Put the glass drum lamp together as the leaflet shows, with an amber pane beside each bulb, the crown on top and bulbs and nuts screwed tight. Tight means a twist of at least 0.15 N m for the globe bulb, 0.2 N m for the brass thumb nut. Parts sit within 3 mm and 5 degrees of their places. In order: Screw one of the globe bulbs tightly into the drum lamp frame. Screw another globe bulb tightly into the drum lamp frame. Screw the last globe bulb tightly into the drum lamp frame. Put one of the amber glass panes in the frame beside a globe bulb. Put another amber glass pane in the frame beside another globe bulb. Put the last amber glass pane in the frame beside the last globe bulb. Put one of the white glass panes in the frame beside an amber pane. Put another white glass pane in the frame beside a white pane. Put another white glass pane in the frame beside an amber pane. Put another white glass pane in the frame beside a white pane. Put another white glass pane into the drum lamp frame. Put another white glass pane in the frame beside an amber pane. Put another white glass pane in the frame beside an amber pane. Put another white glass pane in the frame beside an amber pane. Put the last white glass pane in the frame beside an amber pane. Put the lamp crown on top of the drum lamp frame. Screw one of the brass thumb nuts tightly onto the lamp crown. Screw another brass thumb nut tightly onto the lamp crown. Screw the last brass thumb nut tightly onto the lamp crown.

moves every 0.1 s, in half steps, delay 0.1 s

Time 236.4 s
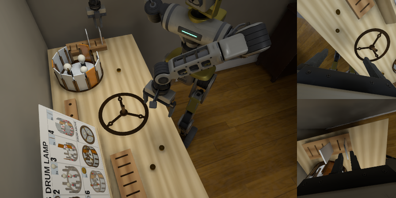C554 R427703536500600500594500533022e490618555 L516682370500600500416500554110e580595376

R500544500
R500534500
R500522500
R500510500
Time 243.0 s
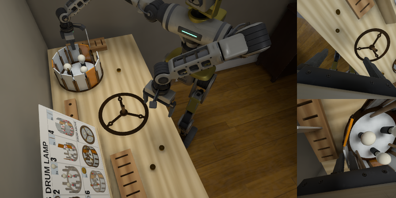C554 R393713496500600500533500406015e451627527 L516682370500600500416500554110e580595376

R502446506500508500500e515470509
R507438514500518500507
R512456529500540500500
R519484543500560500500
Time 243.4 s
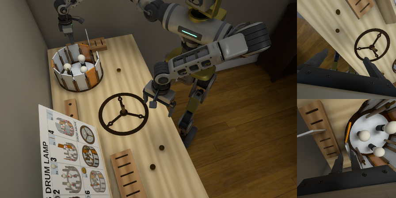C554 R394701498499600500523500403022e453621529 L516682370500600500416500554110e580595376

R522500551500570500500
R522502553500570498500
R522502553500570498500
R522504551500570500500
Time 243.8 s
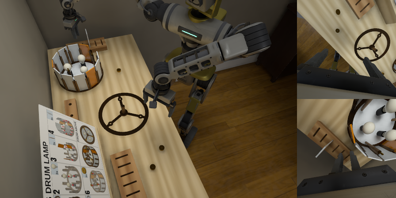C554 R399701509500600500472500404022e458612530 L516682370500600500416500554110e580595376

R522504553500570500500
R522504553500570500500
R522502549500568500500
R519502545500564500500
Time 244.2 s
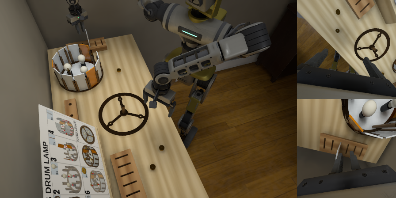C554 R403701520499600500427500431022e462607531 L516682370500600500416500554110e580595376

R517502539500552498500
R512504531500540498500
R508502521500528500500
R505500514502518500500
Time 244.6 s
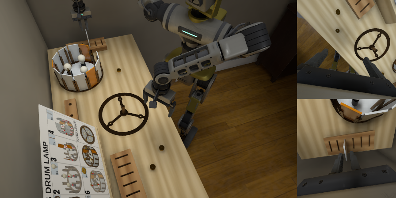C554 R407702528500600500408500462022e464604530 L516682370500600500416500554110e580595376

R504500506
hold
hold
hold
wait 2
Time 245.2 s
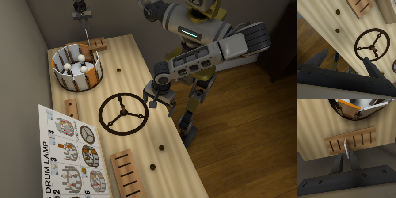C554 R407702529500600500406500467022e464603530 L516682370500600500416500554110e580595376

hold
R498516498498500500500
R498532496
R500544498
R500544500
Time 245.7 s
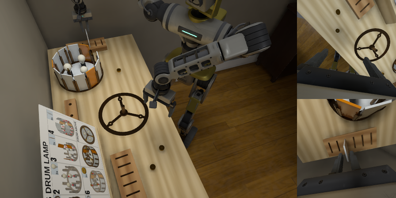C554 R407706529500600500406500467022e463605530 L516682370500600500416500554110e580595376

R500536500
R500522500
R500510500
hold
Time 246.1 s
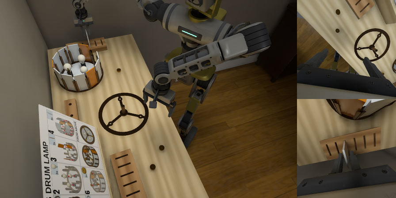C554 R407713529500600500406500467022e460609530 L516682370500600500416500554110e580595376

hold
R500500500500500500478
hold
hold
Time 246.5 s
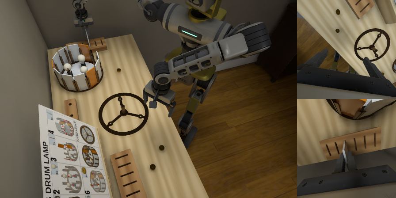C554 R407713529500600500406500467005e460609530 L516682370500600500416500554110e580595376

hold
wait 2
R500478500
R500456500e520478505
R502432496500498500500
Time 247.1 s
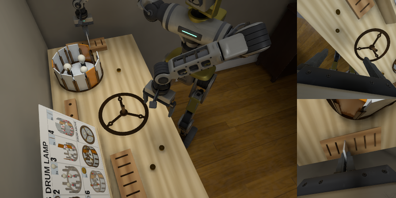C554 R407712529500600500406500467005e461608530 L516682370500600500416500554110e580595376

R505418490500496500500
R510410477500492500500
R519412458500484500500
R529418436500474500500
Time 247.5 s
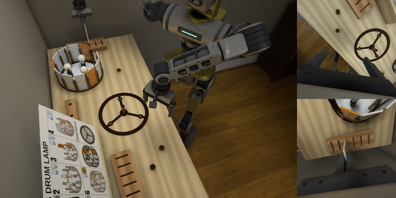C554 R408695526500600500407500464005e468599530 L516682370500600500416500554110e580595376

R538426415500468500500
R541432403500464498500e538472501
R545440400500460498500e528500530
R543468403498460500500e509524541
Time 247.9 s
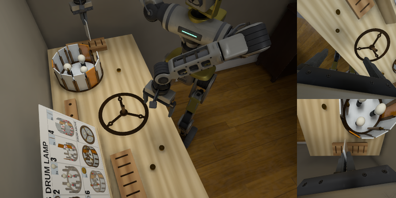C554 R416679509500600500417500444005e477590527 L516682370500600500416500554110e580595376

R540500411498466500500e486538533
R524538440498478500500e471538516
R510564471498490500500e468528502
R503560490500496498500
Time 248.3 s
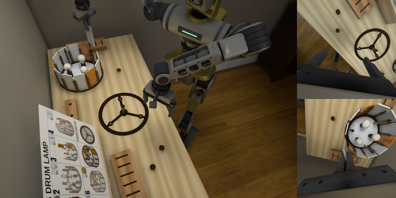C554 R423678491499600500433500425005e476595533 L516682370500600500416500554110e580595376

R502538498500498500500
R500516500
hold
hold
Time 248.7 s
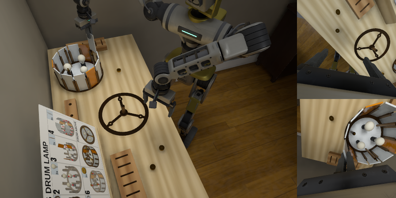C554 R424687490500600500435500424005e472598533 L516682370500600500416500554110e580595376

hold
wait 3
R500510500
R498522502500500498500
R500528502
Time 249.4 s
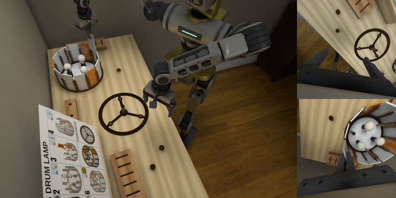C554 R424688490500600500435500424005e471598533 L516682370500600500416500554110e580595376

R500528500
R500528500
R500530500
R500546500
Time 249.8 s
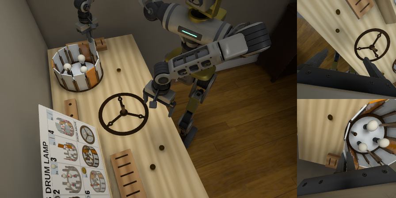C554 R424696490501600500435500424005e467601532 L516682370500600500416500554110e580595376

R500562500
R500562500
R500550500
R500536500
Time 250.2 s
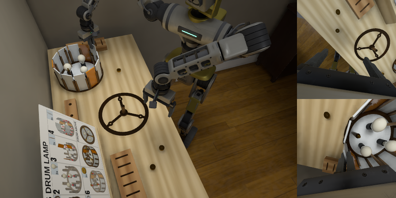C554 R424707490501600500435500424005e463605530 L516682370500600500416500554110e580595376

R500526500
R500520500
R502516500
R500508500
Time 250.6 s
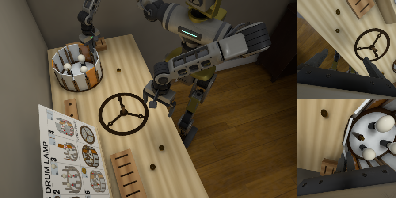C554 R424713490501600500435500424005e460609529 L516682370500600500416500554110e580595376

R500502500
hold
hold
R500502500500500500510
R500500500
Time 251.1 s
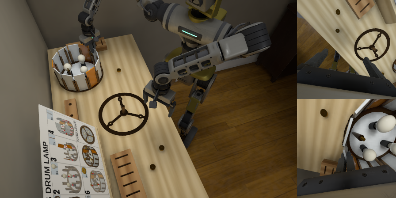C554 R424713490500600500435500424005e459609529 L516682370500600500416500554110e580595376

hold
R500496500
R500480500
R500460500
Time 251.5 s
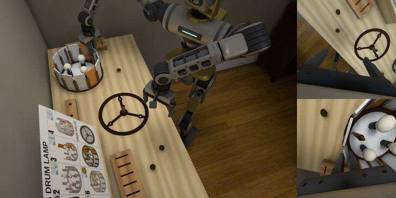C554 R424713490500600500435500424015e459609529 L516682370500600500416500554110e580595376

R504440496
R509428485
R521430460500496500500
R534446439500492498500e510488497
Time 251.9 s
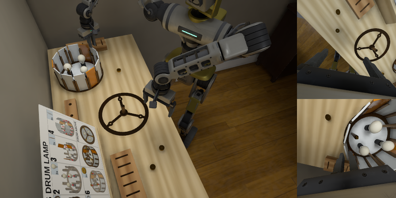C554 R425699488500600500435500424015e465603530 L516682370500600500416500554110e580595376

R525472454e497516510
R509492483500498500500e494536527
Re494544533
Re494546531
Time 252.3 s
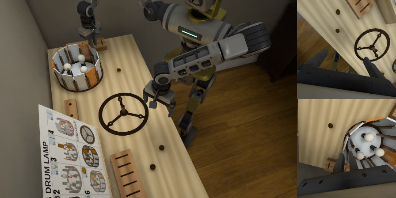C554 R429694480500600500438500422015e465604532 L516682370500600500416500554110e580595376

Re494546525
Re496546522
R500500500e495546520
Re495544518
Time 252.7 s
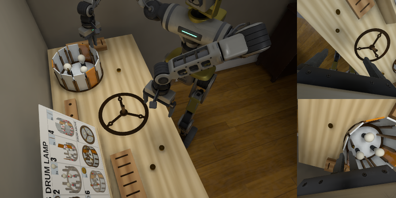C554 R429694480500600500438500422015e465614538 L516682370500600500416500554110e580595376

Re495540512
Re497540512
Re497538510
Re497536508
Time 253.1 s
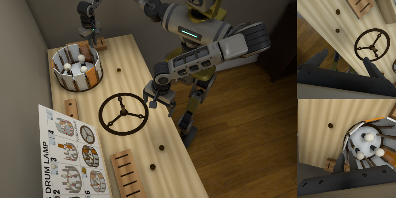C554 R429694480500600500438500422015e464623542 L516682370500600500416500554110e580595376

Re496536506
Re498532506
R509498483500498500527e490530497
R532494444500492500500e468532474
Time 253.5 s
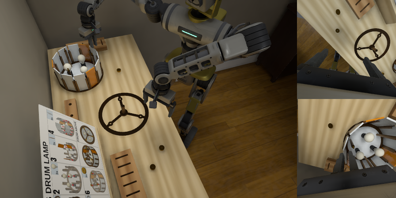C554 R429694480500600500438500422015e463631543 L516682370500600500416500554110e580595376

R551492408500488500500
R558494395500488500500
R558500395500488500500
R558506395500488500500
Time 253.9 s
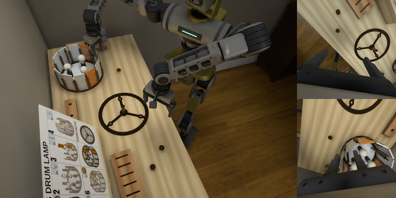C554 R440692461500600500444500417042e454638534 L516682370500600500416500554110e580595376

R558510395500488500500
R558516395500488500500
R557522398500488500500
R557530400500488500500
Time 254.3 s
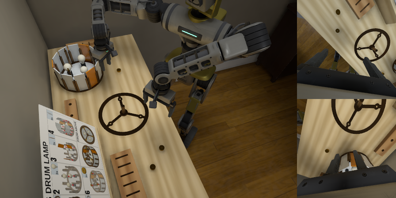C554 R453695438500600500452500412042e442648512 L516682370500600500416500554110e580595376

R557534400498488500500
R555540402498488500500e500530390
R553542404500488500500e510528391
R553544406500490500500
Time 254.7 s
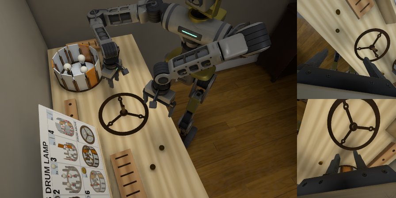C554 R464703417500600500460500408042e439656486 L516682370500600500416500554110e580595376

R548548416498490500500
R534554439498492500500
R519554464
R507544483
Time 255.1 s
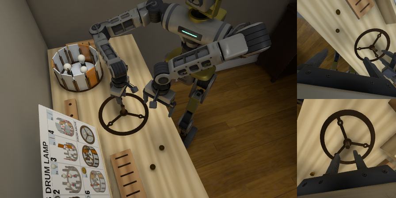C554 R474714401500600501466501406042e444663467 L516682370500600500416500554110e580595376

R502526496
R500512500
hold
hold
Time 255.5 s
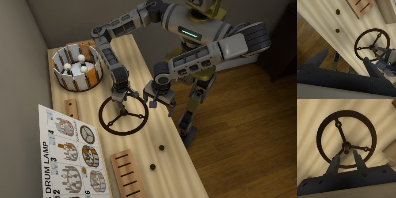C554 R474719399500600500466500406042e446666465 L516682370500600500416500554110e580595376

hold
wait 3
R500514500500498500500
R500530500
R500544500
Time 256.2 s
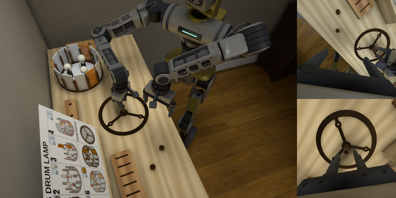C554 R474721399500600500467500406042e446667466 L516682370500600500416500554110e580595376

R500552500
R500550500
R500544500
R500532500
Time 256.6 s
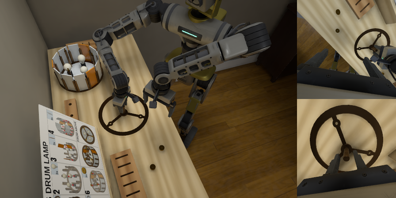C554 R474730399500600500467500406042e447670466 L516682370500600500416500554110e580595376

R500522500
hold
hold
R502500500498500498460
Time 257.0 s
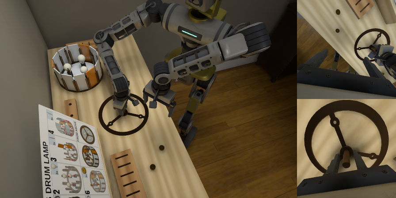C554 R474735399500600500467500406042e448672466 L516682370500600500416500554110e580595376

R500500500500500498460
R500500500500500500476
hold
hold
hold
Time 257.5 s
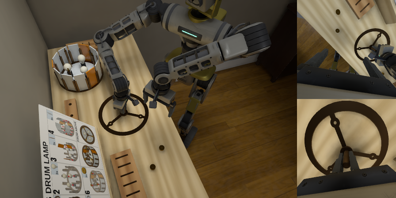C554 R474735399501600500467500406018e448672466 L516682370500600500416500554110e580595376

R500480500
R498458500
R496432502
R491414509500498500500
R483406515500494500500
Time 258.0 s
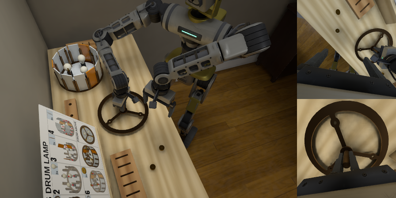C554 R474726400500600500467500406018e446668467 L516682370500600500416500554110e580595376

R474406524500492500500
R459408537500492500500
R446408550500490500500
R436416561500486500500e477450570
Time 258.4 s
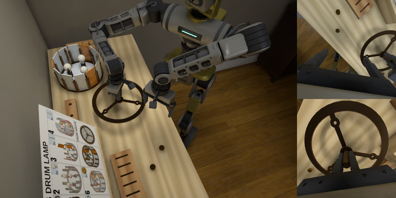C554 R468709405501600500472500404018e442661472 L516682370500600500416500554110e580595376

R429428567500484500500e482454582
R421444572500484502500
R417458576500482502500
R416470580500482500500
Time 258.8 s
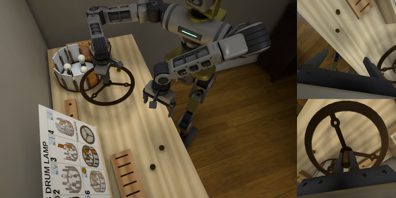C554 R453693419500600500483500401018e439652489 L516682370500600500416500554110e580595376

R414480583500482500500
R412488583500482502500
R412492583500482502500
R412494583500480500500
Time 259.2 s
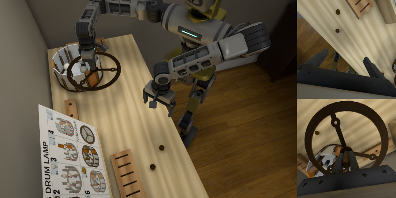C554 R432689439500600500500500400018e442646512 L516682370500600500416500554110e580595376

R414496581500480500500
R414496581500482502500
R417498576500482502500
R431502565500486502500
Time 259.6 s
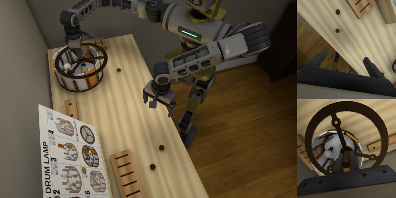C554 R415689455501600499513499401018e445644520 L516682370500600500416500554110e580595376

R448506550500490502500
R470512528502494502500
R491516511
R500510500500500500500
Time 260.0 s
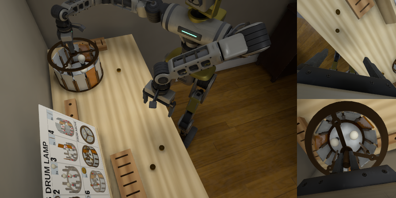C554 R403692466500600500522500402018e447643524 L516682370500600500416500554110e580595376

hold
hold
hold
hold
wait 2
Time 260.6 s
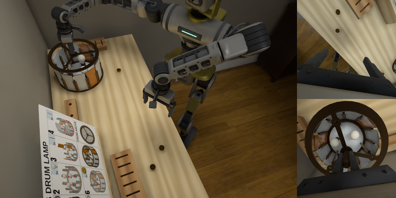C554 R403693466500600500522500402018e447643524 L516682370500600500416500554110e580595376

hold
R504502500500496500500
R504508500502492498500
R504510502502494498500
R502508500
R502506500
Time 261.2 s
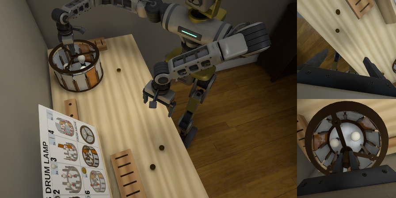C554 R404696466501600501526500403018e447643524 L516682370500600500416500554110e580595376

R500506500
R500508500
R500510500
R502512500500498500500
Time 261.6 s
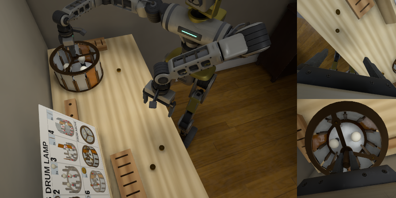C554 R403699466501600501526500403018e447643524 L516682370500600500416500554110e580595376

R502510500
R500504500
R500500500
hold
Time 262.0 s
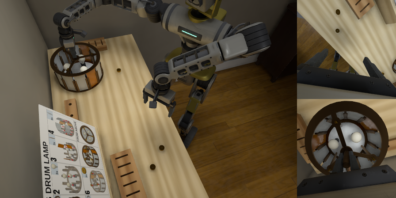C554 R404700467501600501527500404018e447643524 L516682370500600500416500554110e580595376

hold
R500496500
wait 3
R500502500500500500518 L515500489e517506487
L532500476e538514471
L553502456e565528455
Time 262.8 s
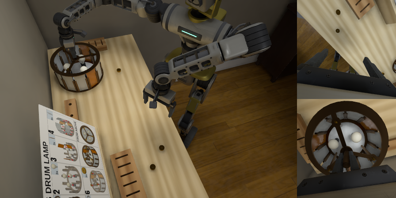C554 R403701467501600500526500404029e447643524 L517682369500600500416500554110e582595375

R500496500 L568504441e584540448
R500480500 L579504432e596550449
R502460500 L583504432e595552457
R502438500 L572504439e580544472
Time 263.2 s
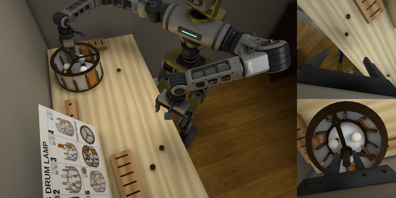C554 R403699466501600500527500404036e447643524 L531682357500600500416500554110e599603365

R506426494 L557504452e561538483
R526440468500498500500 L538502467e541526491
R552464440500494500506 L525500480
R568484421500494500500 L511500489
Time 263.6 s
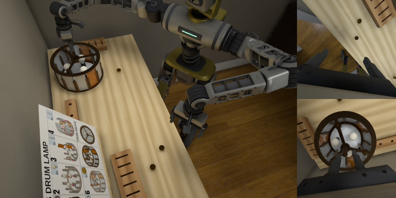C554 R406685464501600500527500404036e446643522 L544683346500600501416499554110e613612360

R578496412500494500500
R579500408500492500500
R579500406500492500500
R579500408500492500500
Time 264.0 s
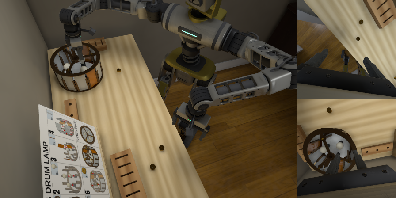C554 R422683445500600500532500405042e442646512 L545683345500600500416500554110e614612360

R581500408500492500500
R581502408500494498500e490510413
R579502408500494498500e494496412
R578500410498492500500e500482412
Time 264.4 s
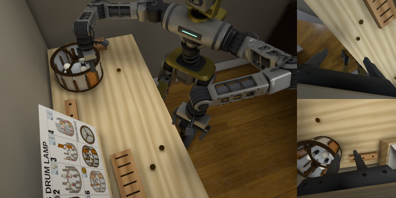C554 R439683425500600500537500407042e439649494 L545683345500600500416500554110e614612360

R576498412498492500500e506480411 L500500500
R567498423500494500500e510484419
R554500438500496500500e513486431
R537500457e511484453
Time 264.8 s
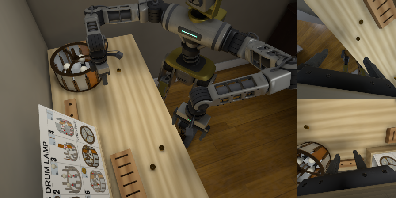C554 R455683406500600501542500409042e439646474 L545683345500600500416500554110e614612360

R522500474498498500500
R511500489
hold
hold
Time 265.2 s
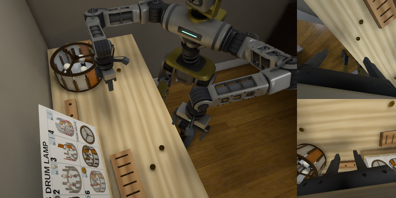C554 R461683400500600500543500410042e441644467 L545683345500600500416500554110e614612360

hold
B498500503
B494500513
B488500526
